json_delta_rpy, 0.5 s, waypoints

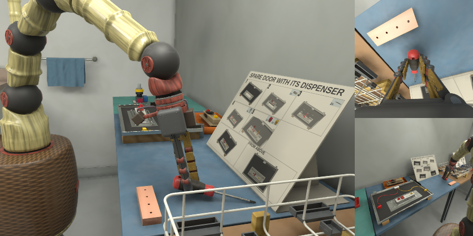R 556 -486 8, 23 -7 -97, 28 96 0, 31. Camera 431 -1037 301, 17 95 -25, 99 -17 2

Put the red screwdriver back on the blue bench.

{"arm": {"position": {"x": -3.0, "y": 2.2, "z": -17.8}, "rotation": {"roll": 0.8, "pitch": 1.9, "yaw": 0.3}, "grip": 0.00}}
